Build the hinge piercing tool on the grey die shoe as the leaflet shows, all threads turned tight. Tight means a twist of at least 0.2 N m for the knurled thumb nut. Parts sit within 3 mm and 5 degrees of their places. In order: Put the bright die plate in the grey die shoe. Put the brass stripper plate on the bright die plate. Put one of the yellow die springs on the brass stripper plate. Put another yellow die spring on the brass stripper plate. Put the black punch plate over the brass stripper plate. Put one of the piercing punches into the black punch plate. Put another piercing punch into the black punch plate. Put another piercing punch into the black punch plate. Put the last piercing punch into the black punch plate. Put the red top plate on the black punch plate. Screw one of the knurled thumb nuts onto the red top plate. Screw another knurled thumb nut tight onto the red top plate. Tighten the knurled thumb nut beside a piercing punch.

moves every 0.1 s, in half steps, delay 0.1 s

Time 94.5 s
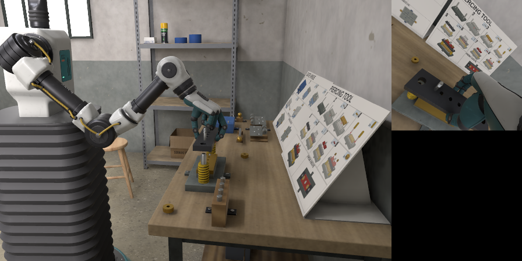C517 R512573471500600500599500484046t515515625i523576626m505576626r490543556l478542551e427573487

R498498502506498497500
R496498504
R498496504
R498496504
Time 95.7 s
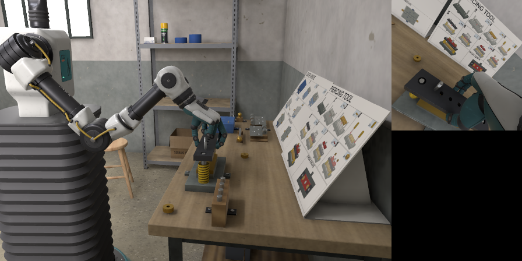C517 R512579471502600504599499485046t515515625i523576626m505576626r490543556l478542551e424576486

R496500502
R496498502
R498498502
R498498502
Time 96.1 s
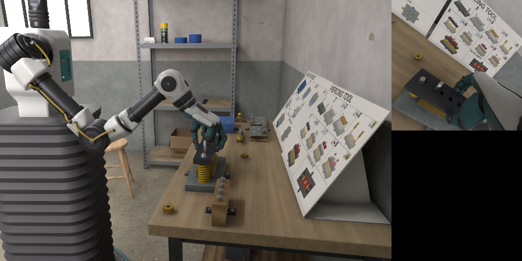C517 R512581471501600504599499485046t515515625i523576626m505576626r490543556l478542551e423577486

R498498502
R498498502
R498498502
R496500502
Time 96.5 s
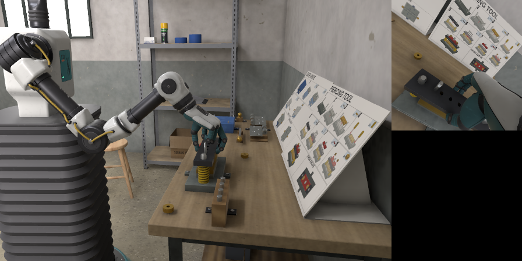C517 R512583471502600504599499485046t515515625i523576626m505576626r490543556l478542551e422577486

hold
R498500502t502537489i499481496m500480493
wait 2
R498506502t501527494i499487498m500486496
R498504502t500508499i500496499m500496499
Rt500499500i500501500m500501500
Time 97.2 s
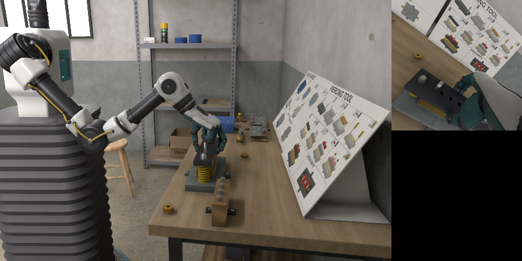C517 R512583471502600504599499485046t515515624i523576626m506576626r490543556l478542551e422577485

Rt500497500i500503500m500503500
R496500504t500495500i500505500m500505500
R496492504t500490499i500513499m500512499r500497503l500499501
R496476504t500493500i500508500m500508500r500498506l501498505
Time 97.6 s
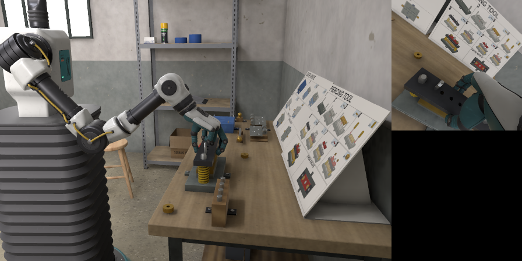C517 R512584471501600504599499485053t515511624i524579626m506579626r490543556l478542551e422578485

R498462502t500497500i500504500r500499505l500498504
R500456502t500501500r500500503l501499506
R500458502t500502500i500499500m500499500r500500502
R498474502r500500502l501500504
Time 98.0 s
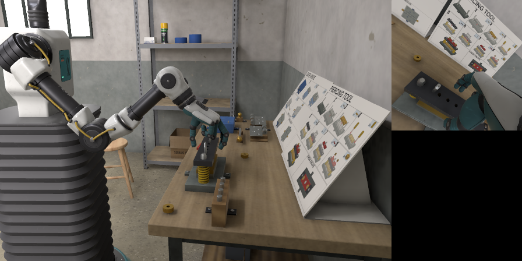C517 R512578471502600504599499485067t515505624i524587625m506587626r490541561l478539556e424576485

R498486502r500500502l500500502
Rr500500502
Rr500500502
Rr500500502
Ri500501500m500499499
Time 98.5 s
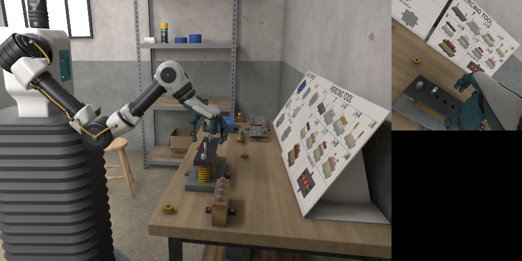C517 R512575471502600504599499485066t515506624i524587625m506587626r490540565l478539559e425574485

Rt500496501i498506501m500488496
Rt500489500i495512500m499469482
Rt501484499i494513499m500463464
Rt501486498i494512498m501472460
Rm501487472
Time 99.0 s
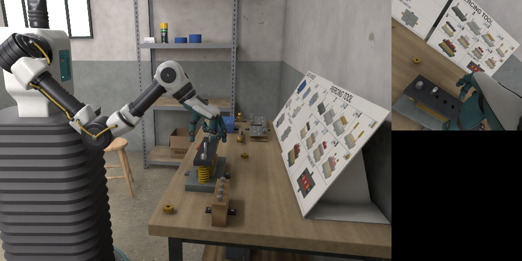C517 R512575471502600504599499485066t515496625i519598626m505556606r490540566l478539559e425574485

Rm501496488
Rm500499493
Rm500500495
hold
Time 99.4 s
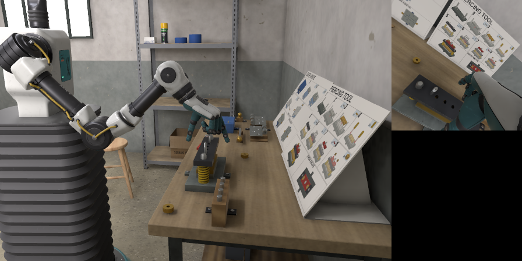C517 R512575471502600504599499485072t515488623i516606624m506543578r490540566l478539559e425574485

hold
hold
R498480502t499517502i499483502
R498462500
R501442490t500514501i500486501
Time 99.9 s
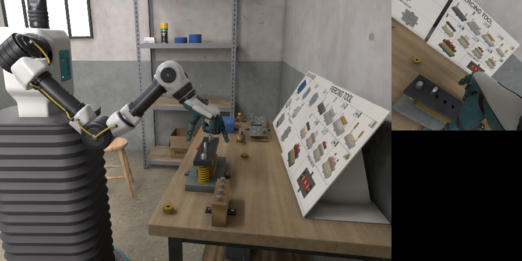C517 R512575471501600504599499485071t515488623i515605624m506543574r490540566l478539559e426574485

R504434472t500510500i500490500
R511456441498502502500t500510500i500490500
R518488413t500512500i500490500
R521514399498500502500t500510500i500489500
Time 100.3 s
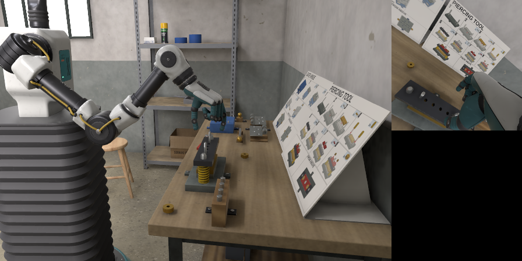C517 R513564465501600503599499485039t515509625i515583626m506543574r490540566l478539559e431568480

R521524399498500500500t500509500i500487500
R519532403496500500500t500508499i500491499
R518534407t500510499i500493499
R515538417496500500500t501507499i501490498m500500499r500500499
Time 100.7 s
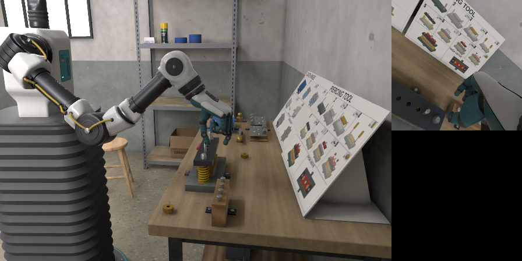C517 R518568446500600502599501485022t515520625i515570626m506543574r490540566l478539559e430565463

R512540431t500502500i500498500m500501500r500500501
R507538461t500503499i500497499r500499500
R501532486t501515496i502487496m500500498r500500498l501500498
R498518502t500503499i500497499m500499500r500500499l501500500
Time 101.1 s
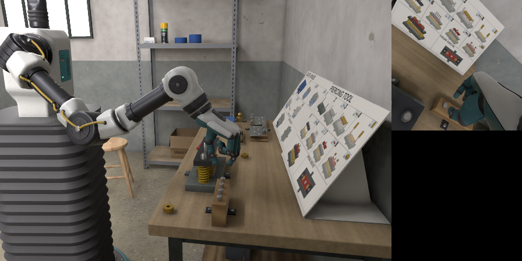C517 R521577430499600500599501485012t515527624i516563625m506544574r490540566l478539559e429562455

Rt501509498i501491498m500500498r500501498l500500499
Rt499492503i498510503m500500502r500500501l500500501
hold
Rr500500502
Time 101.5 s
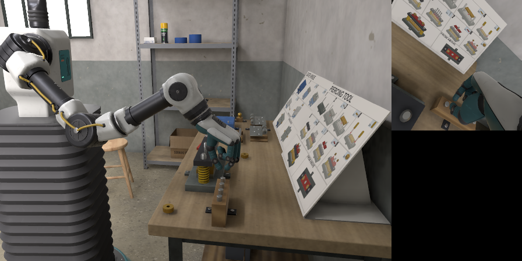C517 R521580429500600500599500485000t516536622i516556623m506543573r490540564l479539558e428563455

R498502504r500500501
R497512506t500499500
R495520508
R495524506500502498500
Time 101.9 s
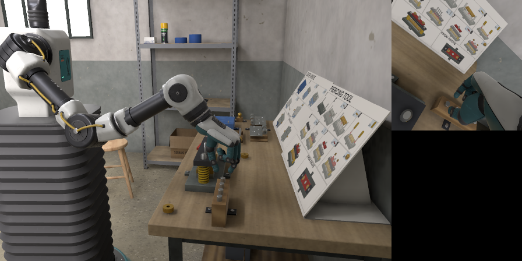C517 R521582429500600500599500485011t515528625i515565625m506543575r490540566l479539559e427564456

R498522504
R498518502
R498512502
hold
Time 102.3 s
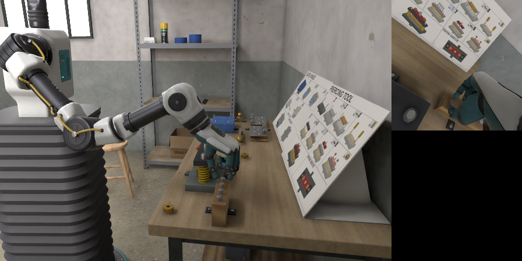C517 R521587430501600500599500484011t515528625i515565625m506543575r490540566l479539559e426566456

hold
hold
Rt500506500i500495500
hold
Rt500506500i500495500
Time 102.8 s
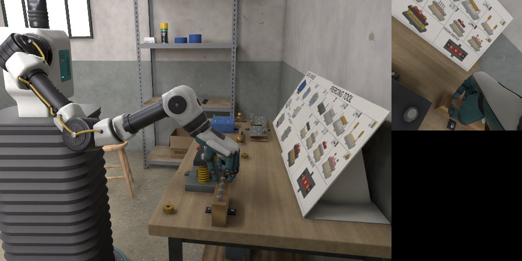C517 R521588430500600500599500484011t515528625i515565625m506543575r490540566l479539559e425567456

Rt500505500i501495500
Rt500501500i500498500
Rt501505498i501494498m500500498r500500499
R498494502t501507497i501493497m500500497r500500497l500500497
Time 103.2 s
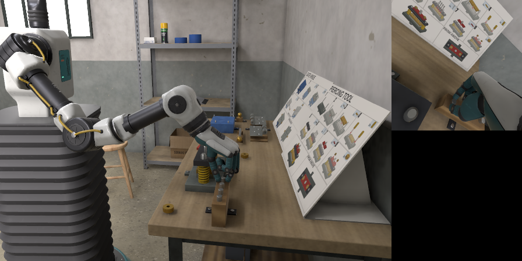C517 R521588430501600500599499484002t515535625i516560626m506543575r490540566l479539559e425567456

R498480502t501506498i501495498m500500497
R498462502t500505499m500500497r500500497
R498444504m500500497r500500497l500501498
R497434506i500496499m500500497r500501498
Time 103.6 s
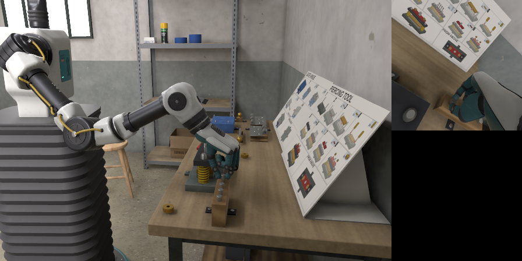C517 R521585430500600500599500484001t515535624i516558625m506544571r490540563l478539557e426566456

R496418518
R493412536
R490422567
R486446593
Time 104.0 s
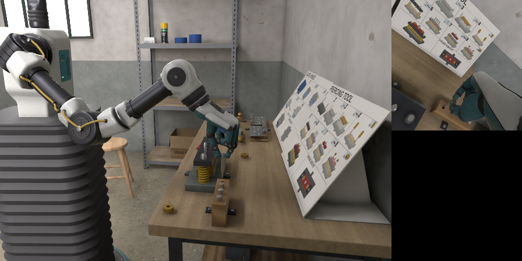C517 R520570433501600500599499484001t515535624i516559625m506544569r490541561l478540555e430561457

R484472611
R482486615t501506499i501495499m500500499r500501499
R482496615t501506498i501494498l501500499
R482496615t501507498i501493498m500500498r500501498
